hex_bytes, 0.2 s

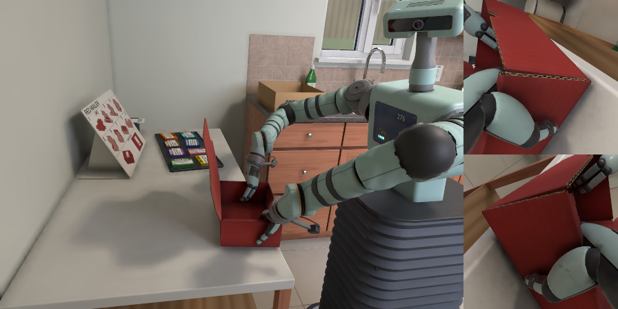R 62 536 984, -42 90 5, 3 7 -100, 4, tips 12 32 103, 17 48 103, 3 49 103. L 95 532 746, -43 90 -11, 14 -6 -99, 4, tips 12 -30 103, 18 -46 103, 3 -47 104. Base. Camera 1359, 2 36 93, 100 -5 0

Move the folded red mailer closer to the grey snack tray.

6A28647FF79C81C729FFF7F57E181F80181681380080080078B8397B778980F721FFF800800800800800800800800800804801801
